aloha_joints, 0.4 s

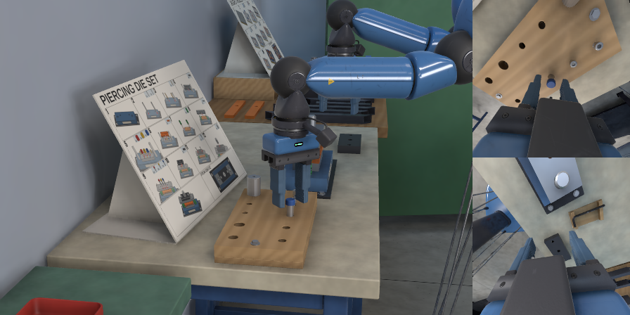R joints -10 -4 113 0 -109 -55, 400 -160 132, 0 0 -100, 90 -43 0, 70. L joints 13 18 74 0 -93 -71, 533 321 68, 0 0 -100, -85 -53 0, 40. Torso joints 835. Base. Camera 579 1573 513, 4 -96 -28, -100 -4 -1
[0.228, 0.313, 1.297, 0.000, -1.615, -1.242, 0.43, -0.171, -0.068, 1.976, 0.001, -1.906, -0.955, 0.74, 0.835, 0.000, 0.000, 0.000]

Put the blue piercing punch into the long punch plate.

[0.225, 0.311, 1.300, -0.006, -1.609, -1.239, 0.01, -0.171, -0.068, 1.976, 0.001, -1.906, -0.954, 0.74, 0.835, 0.000, 0.000, 0.000]
